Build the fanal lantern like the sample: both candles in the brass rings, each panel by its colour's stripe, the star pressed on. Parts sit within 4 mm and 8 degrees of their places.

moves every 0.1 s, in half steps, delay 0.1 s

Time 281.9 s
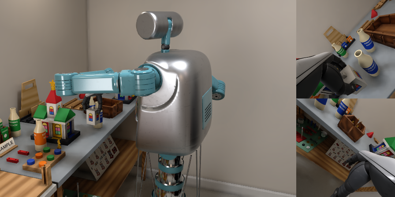C518 R513670673508600496409509541096t515488623i521606624m504606625e602619652 L433637606499600500592501460045t515484624i521424626m504424625e421584532

L500400500e498442499
L499398502t500486498i500509498e501444503
L499406502e503450503
L500420500e504450499
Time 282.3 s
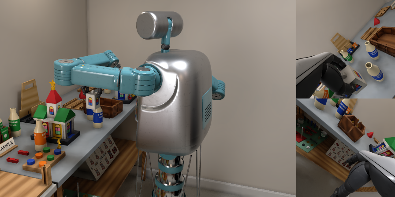C518 R513670673508600496409509541096t515488623i521606624m504606625e602619652 L433613606499600500592501460045t515484624i521424625m504424625e421570532

L500440500e505456498
L502462501e503470497
L500484500e503482499
hold
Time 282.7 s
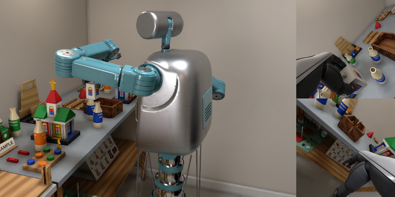C518 R513670673508600496409509541096t515488623i521606624m504606625e602619652 L433604606499600500592500460045t515484624i521424625m504424625e422563531

hold
hold
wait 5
B501500497
B504500490
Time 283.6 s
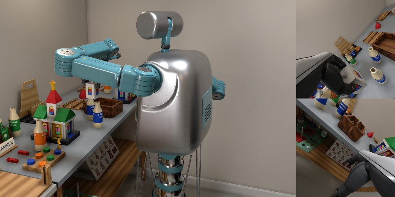C518 R513670673508600496409509541096t515488623i521606624m504606625e602619652 L433604606499600500592500460045t515484624i521424625m504424625e422562531

B508499481
L497502501 B512499471
B516499461
B520498452
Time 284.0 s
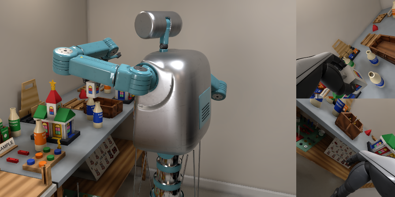C518 R517670676508600495412509547096t515488623i521606624m504606625e605619648 L432604615499600500588500453045t515484624i521424625m504424625e414563544

B523497444
B525497437
B527497432
B529497428
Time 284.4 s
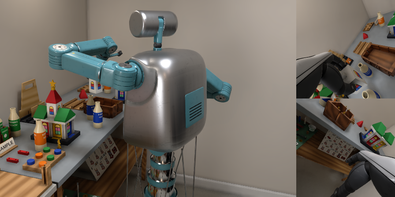C518 R526670682507600494421509560096t515488623i521606624m504606625e608619642 L433604635499600500580500440045t515484624i521424625m504424625e405563565

B530497425
B530496424
Lt499486498m501505499 B531496423
B530496424
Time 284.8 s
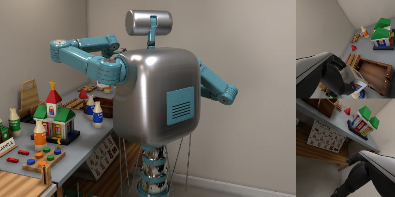C518 R541670688506600493437509577096t515488623i521606624m504606625e612619630 L440604664500600500564500423045t515484624i521424625m504424625e397563602

B529496427
B528497431
B526497436
B523497443
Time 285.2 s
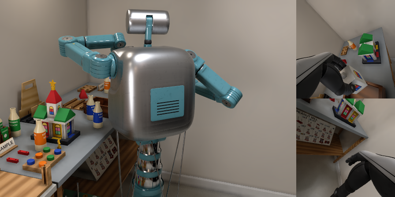C518 R558670691504600492456509589096t515488623i521606624m504606625e613619618 L454604690499600500545500411045t514484624i521425625m505424625e397563640

B520498450
Lt502486498 B517499458
B513499467
B509499477
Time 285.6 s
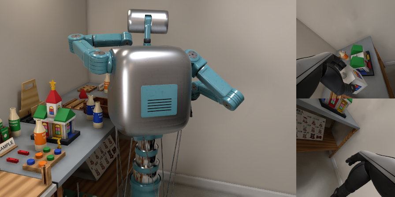C518 R570670690502600491472509596096t515488623i521606624m504606625e612619608 L467604708499600500529500404045t514484624i521425625m505424625e404563670

B505500487
hold
hold
hold
